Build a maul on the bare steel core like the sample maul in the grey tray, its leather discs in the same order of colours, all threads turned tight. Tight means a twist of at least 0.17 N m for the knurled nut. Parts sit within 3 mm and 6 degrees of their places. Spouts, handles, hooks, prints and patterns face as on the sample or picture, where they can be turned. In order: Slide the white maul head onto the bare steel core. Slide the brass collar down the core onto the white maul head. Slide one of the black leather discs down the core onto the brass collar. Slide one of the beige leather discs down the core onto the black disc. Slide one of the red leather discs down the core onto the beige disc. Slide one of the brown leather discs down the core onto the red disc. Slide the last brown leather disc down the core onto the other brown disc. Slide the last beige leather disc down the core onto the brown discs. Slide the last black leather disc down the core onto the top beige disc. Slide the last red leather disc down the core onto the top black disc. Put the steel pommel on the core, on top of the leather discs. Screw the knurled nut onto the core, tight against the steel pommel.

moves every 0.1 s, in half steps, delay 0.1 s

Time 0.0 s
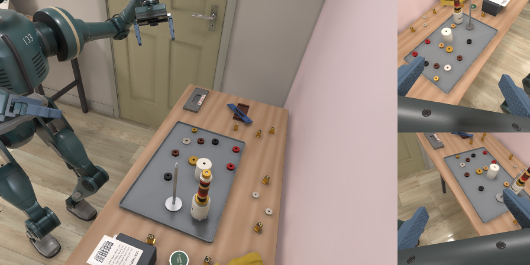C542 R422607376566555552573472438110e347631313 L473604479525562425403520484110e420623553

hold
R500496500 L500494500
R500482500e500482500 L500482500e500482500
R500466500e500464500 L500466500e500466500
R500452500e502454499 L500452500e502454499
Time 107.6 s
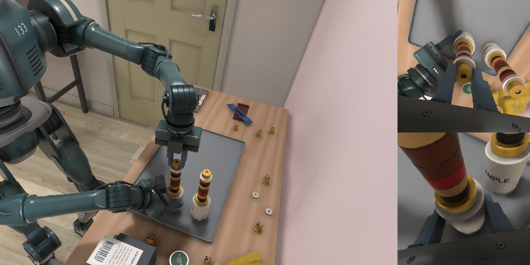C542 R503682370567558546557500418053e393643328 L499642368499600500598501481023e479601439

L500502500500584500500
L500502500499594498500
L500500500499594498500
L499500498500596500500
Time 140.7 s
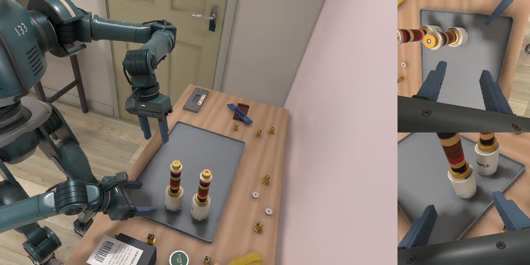C542 R483665356568558545556500417083e374643310 L484633381520596481415526546050e481592467

hold
hold
hold
hold
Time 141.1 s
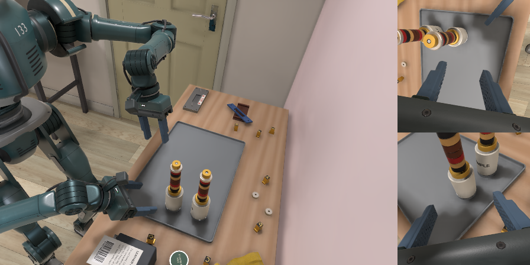C542 R483665356568558545556500417083e374643310 L484633381520596481415526546050e481592467

done
